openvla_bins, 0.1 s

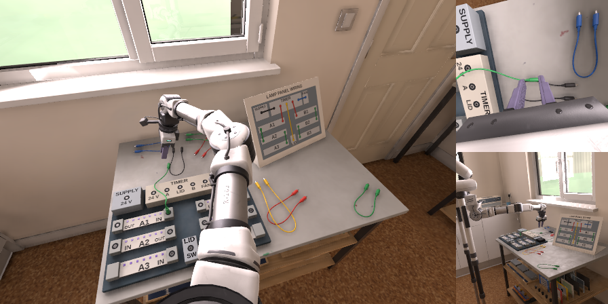R -265 4 844, -30 76 57, -34 -64 69, 26. Base. Camera 672, 0 -72 -69

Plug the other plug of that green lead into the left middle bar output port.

128 128 129 129 130 129 61 128 128 128
